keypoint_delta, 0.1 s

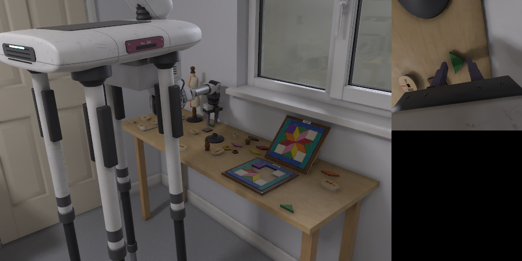R 70 717 1965, -8 99 11, 84 1 54, 45. Base. Camera 741, -1 36 93, 100 4 0

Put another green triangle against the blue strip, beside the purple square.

R503505502501499499500499500 B500500500
